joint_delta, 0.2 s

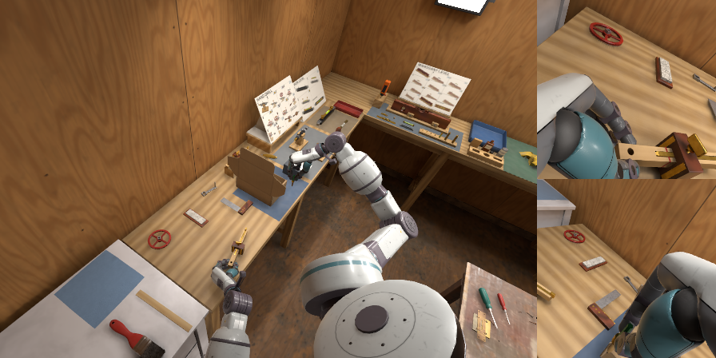R joints -45 31 102 111 104 -83 -24, 103 -766 282, 12 9 -99, 97 -21 10, 0, tips 22 49 153, 24 71 154, 9 56 79. L joints 68 3 -88 108 16 -54 114, 381 -452 33, -35 -76 -55, -94 30 18, 10, tips 21 -44 152, 30 -77 155, 6 -71 153. Torso joints 481. Base. Camera 370 128 1191, -11 -69 -72, -99 5 11

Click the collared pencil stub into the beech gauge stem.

R517506474555524494494500t503514495i502487495m500500500 L501499500500501500499490t503477492i499520493m500505498 B500500500
